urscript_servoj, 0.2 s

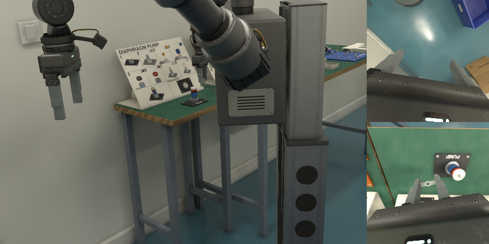R joints 20 118 -63 99 -46 20 114, 192 -729 97, 0 -1 -100, 46 89 -1, 33. L joints 149 41 -135 112 -75 38 148, 453 358 315, 0 0 -100, 0 100 0, 110. Torso joints 681. Base. Camera 133 1214 563, 8 -94 -33, -100 -6 -7
servoj([0.3482, 2.0659, -1.1007, 1.7270, -0.8105, 0.3513, 1.9958]) # right
rq_move(179) # right
servoj([2.6039, 0.7136, -2.3577, 1.9483, -1.3047, 0.6637, 2.5911]) # left
rq_move(0) # left
set_torso([0.681])
set_base([0.000, 0.000, 0.0000])

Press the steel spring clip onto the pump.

servoj([0.3316, 2.1035, -0.9569, 1.8456, -0.8971, 0.3414, 2.2266]) # right
rq_move(254) # right
servoj([2.6056, 0.7112, -2.3567, 1.9462, -1.3061, 0.6672, 2.5905]) # left
set_torso([0.680])
set_base([0.000, 0.000, 0.0003])
